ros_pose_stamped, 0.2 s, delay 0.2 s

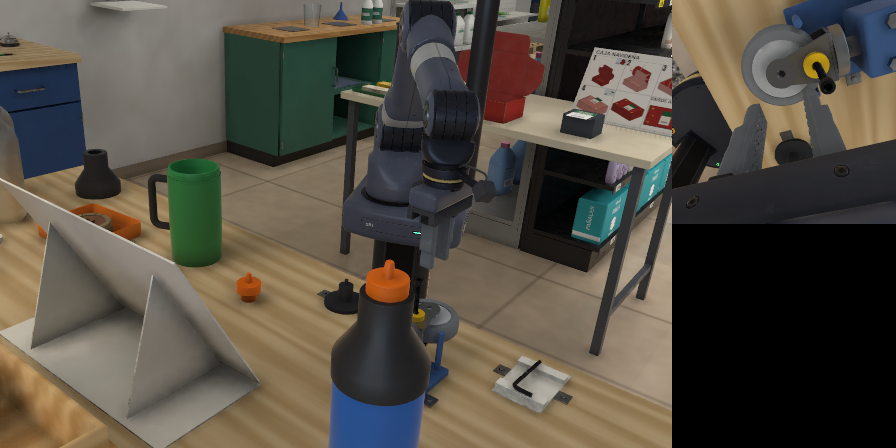R 624 171 987, -1 0 -100, 92 -40 -1, 33. Base. Camera 1564 264 1438, -88 -24 -40, -28 96 5
pose: {position: {x: 0.6240, y: 0.1709, z: 0.9871}, orientation: {x: -0.837, y: -0.547, z: 0.002, w: 0.002}}
gripper: {position: 0.0327}
base: {forward: 0.0000, left: 0.0000, turn_left: 0.000}

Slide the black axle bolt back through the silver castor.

pose: {position: {x: 0.6395, y: 0.1640, z: 0.9868}, orientation: {x: -0.540, y: -0.841, z: 0.001, w: 0.002}}
gripper: {position: 0.0242}
base: {forward: -0.0001, left: -0.0002, turn_left: 0.000}
